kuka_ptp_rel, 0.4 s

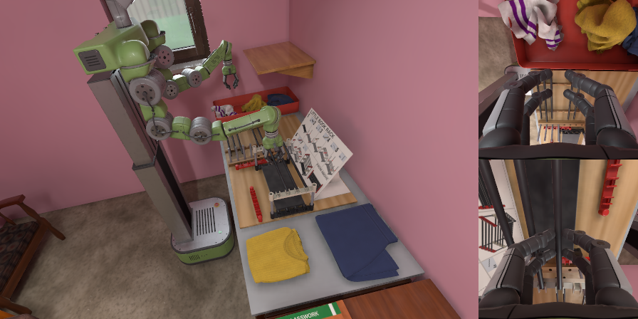R joints 6 -5 62 44 137 123 -48, 542 -245 181, 4 -1 -100, -100 1 -4, 8, tips 18 -12 146, 18 13 146, -18 13 146, -18 -12 146. L joints 36 -7 83 35 122 146 -94, 446 463 292, 0 0 -100, 100 0 0, 18, tips 18 17 147, 18 -17 146, -18 -17 146, -18 17 146. Torso joints 831. Base. Camera 323 -1078 952, 4 75 -66, 98 -17 -13

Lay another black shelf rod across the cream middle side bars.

R: PTP_REL {A1 -4.89, A2 -6.19, A3 8.16, A4 3.09, A5 -5.44, A6 8.29, A7 -0.41}
R: GRIP(15.7)
R: SET_thumb({thumb_x 0.0, thumb_y -5.0, thumb_z 0.5})
R: SET_index({index_x 0.0, index_y 3.7, index_z 0.4})
R: SET_middle({middle_x 0.0, middle_y 3.8, middle_z 0.3})
R: SET_ring({ring_x 0.0, ring_y -5.1, ring_z 0.5})
L: PTP_REL {A1 0.12, A2 -0.19, A3 0.15, A4 0.08, A5 0.03, A6 0.03, A7 -0.13}
L: GRIP(17.8)
